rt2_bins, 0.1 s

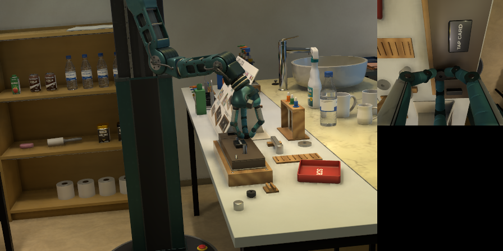R 382 329 910, -1 -1 -100, -53 -85 1, 18, tips 0 -17 151, 16 9 152, -14 8 151. Base. Camera 1933 43 1373, -96 6 -26, 8 99 -7

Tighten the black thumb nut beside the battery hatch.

0 128 128 130 128 128 140 234 128 122 130 136 133 133 120 132 132 128 128 128
